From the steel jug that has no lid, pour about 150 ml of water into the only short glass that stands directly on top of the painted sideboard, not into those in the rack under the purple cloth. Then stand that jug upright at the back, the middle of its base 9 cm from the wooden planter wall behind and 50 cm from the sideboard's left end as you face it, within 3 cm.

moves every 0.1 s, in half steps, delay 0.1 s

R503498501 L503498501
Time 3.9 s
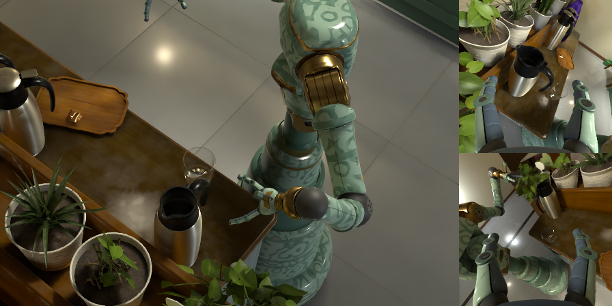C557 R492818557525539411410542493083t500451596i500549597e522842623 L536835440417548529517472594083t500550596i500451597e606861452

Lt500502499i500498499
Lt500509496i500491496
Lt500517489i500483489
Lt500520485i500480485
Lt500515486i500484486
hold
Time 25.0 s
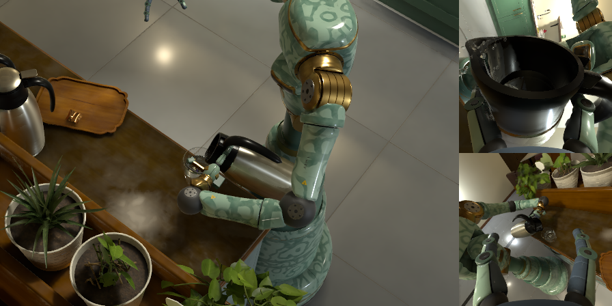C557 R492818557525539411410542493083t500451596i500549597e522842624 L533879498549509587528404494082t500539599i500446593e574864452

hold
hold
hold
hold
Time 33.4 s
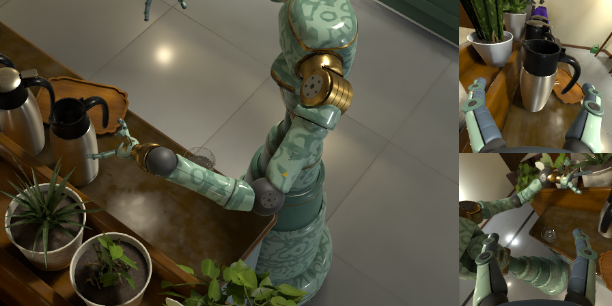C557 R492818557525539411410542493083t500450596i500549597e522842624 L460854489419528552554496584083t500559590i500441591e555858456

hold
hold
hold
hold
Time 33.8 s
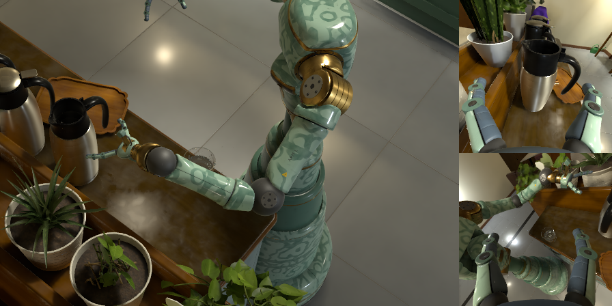C557 R492818557525539411410542493083t500450596i500549597e522842624 L460854489419528552554496584083t500559590i500441591e555858456

hold
hold
hold
hold
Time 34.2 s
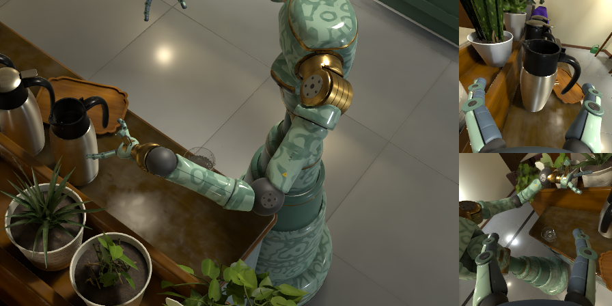C557 R492818557525539411410542493083t500450596i500549597e522842624 L460854489419528552554496584083t500559590i500441591e555858456

done
